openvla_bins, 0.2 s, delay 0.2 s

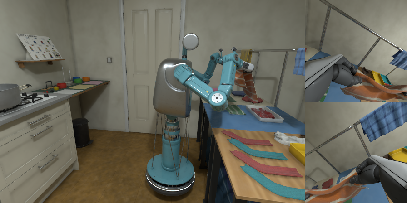R 626 -212 1127, 34 12 93, 89 29 -36, 0, tips 17 43 126, 24 55 127, 5 49 126. L 667 -273 1339, 1 63 -78, -98 -14 -13, 0, tips 15 -40 125, 23 -49 125, 4 -48 125. Base. Camera 1322, 0 -96 -29

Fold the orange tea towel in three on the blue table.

127 139 131 131 124 143 0 128 128 128 128 128 128 128 128 128 127 138 131 130 123 143 0 128 128 128 128 128 128 128 128 128 128 128 128
